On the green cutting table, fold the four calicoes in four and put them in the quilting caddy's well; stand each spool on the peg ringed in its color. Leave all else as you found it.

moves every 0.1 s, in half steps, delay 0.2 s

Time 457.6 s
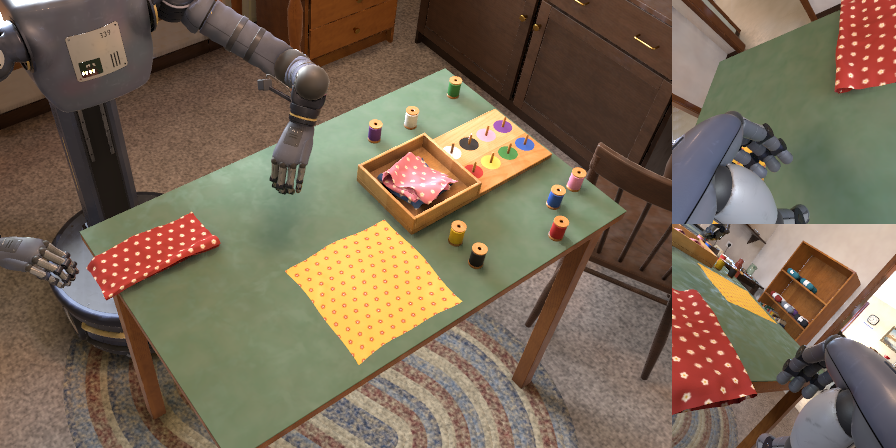C548 R373812484553584491583447487050t515514624i521579625m504579625r487580622l472582610e262761526 L485796543501600504537496593041t515481624i521425626m504425625r487425622l472423609e485788629

R500506500502492494500t500493500i500507500m500507500r500508500l500507500
R500510500503486486500t500492500i500508500m500508500l501506500e504528501
R501516498504484482500e508548503
R501520498504482482500l500502499e508558507
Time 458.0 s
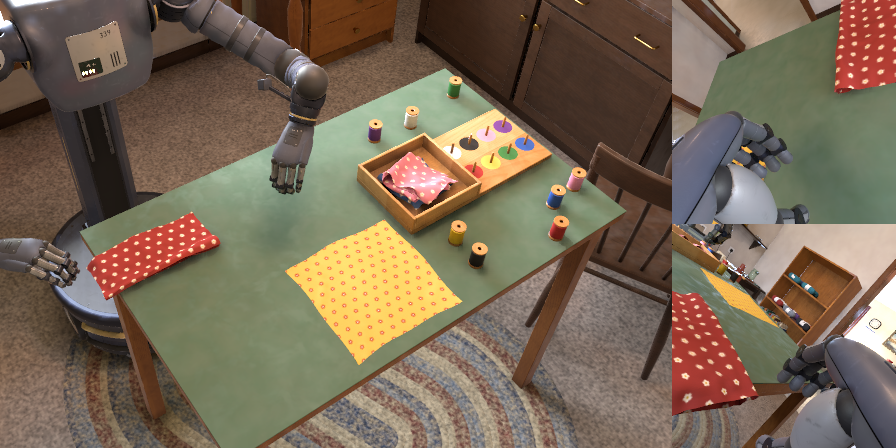C548 R373812484555583494582444490057t515511624i521583625m504583625r487584622l472587610e262761526 L485796543501600504537496593041t515481624i521425626m504425625r487425622l472423609e485788629

R501522498502482482500r500501500e515562505
R504526499502484482500e519566506
R506528500503484484500e525570507
R506528500503482484500l500499500e532570505
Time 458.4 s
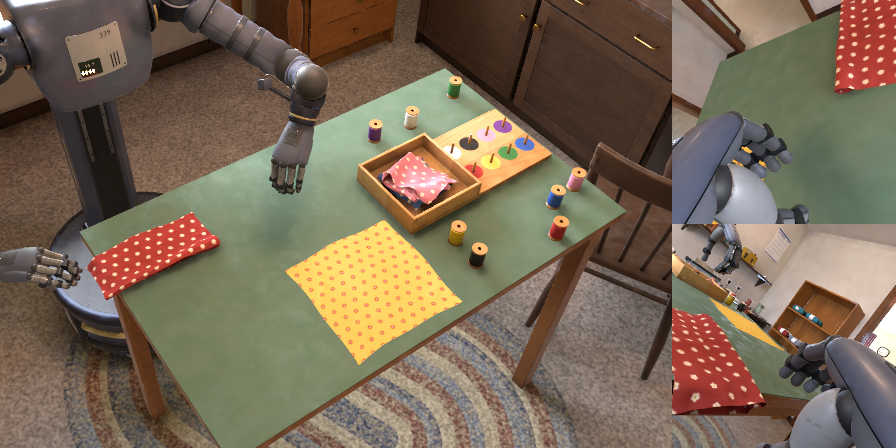C548 R373816484566575503575434498066t515506624i521587625m504587625r487588622l472589609e265773527 L485796543501600504537496593041t515481624i521425626m504425625r487425622l472423609e485788629

R506526500503482484500e536566506
R508526503503484484500l500501500e540564505
R509526503503484484500l500501500e545560505
R509526503503482484500e550558502
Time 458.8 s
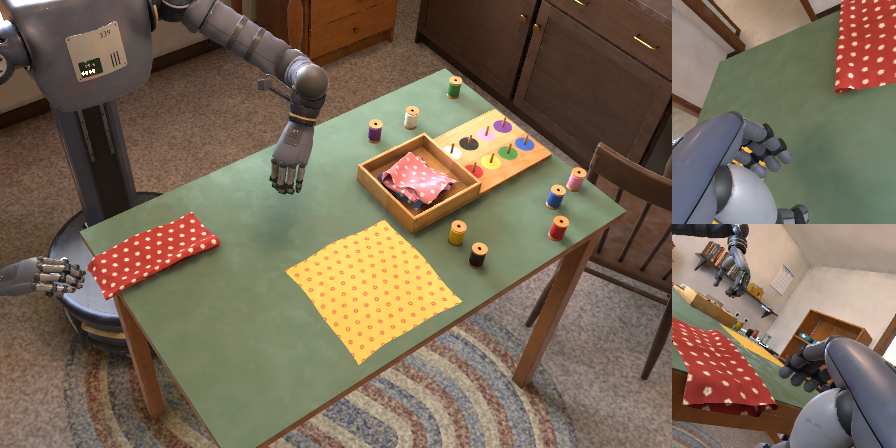C548 R375820484573567513567426505066t515506624i521587625m504587625r487588622l472589609e271789529 L485796543501600504537496593041t515481624i521425626m504425625r487425622l472423609e485788629

R511524504503482484500e554554502
R513524505503484484500e557548500
R515522505504484482500e559542499
R514522507504482482500e565538497
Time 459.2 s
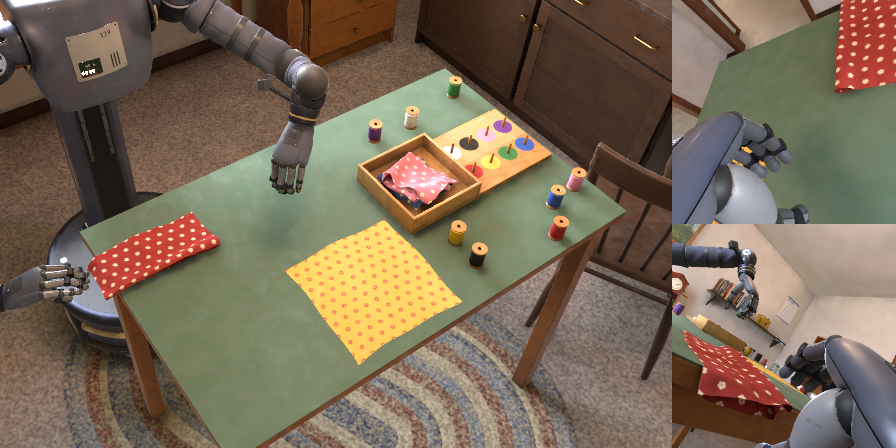C548 R377825486578557524557418511066t515506624i521587625m504587625r487588622l472590609e282802530 L485796543501600504537496593041t515481624i521425626m504425625r487425622l472423609e485788629

R514520507501482484500e565532495
R516520508501484484500e566524493
R514516507503484484500e566518491
R513514506503482484500e562508485
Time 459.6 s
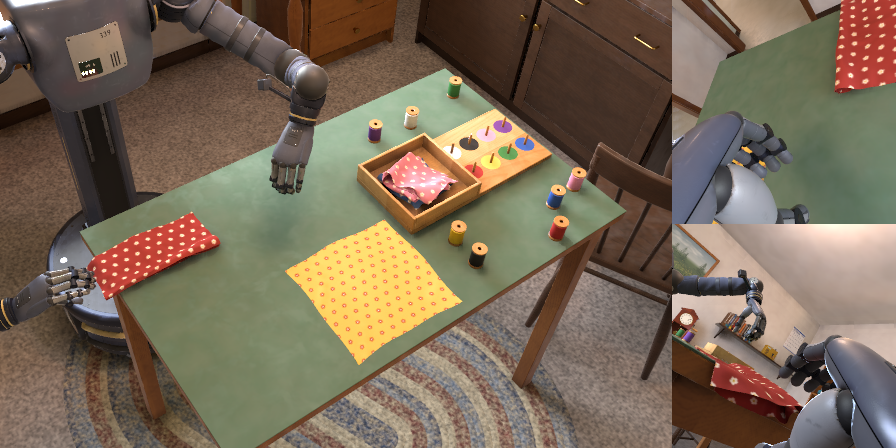C548 R380828487581546535544411515066t515506624i521587625m504587625r487588622l472590609e296810530 L485796543501600504537496593041t515481624i521425626m504425625r487425622l472423609e485788629

R511512504502486488500
R509508503503490492500
hold
hold
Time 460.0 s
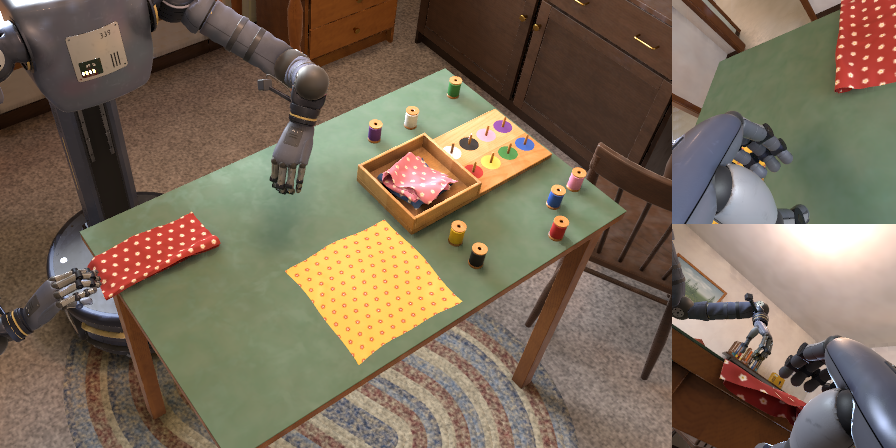C548 R382831489581535546531406517066t515506624i521587625m504587625r487588622l472590609e309813527 L485796543501600504537496593041t515481624i521425626m504425625r487425622l472423609e485788629

hold
hold
hold
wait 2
R499502502
